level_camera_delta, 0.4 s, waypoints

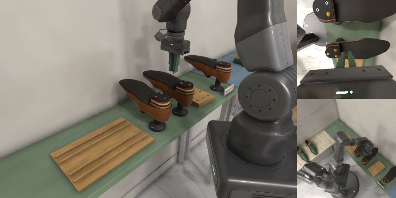R 103 316 790, 0 100 0, -70 0 71, 10. Camera 519, 0 50 86, 100 0 0

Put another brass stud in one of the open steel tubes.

R441497395499500500490
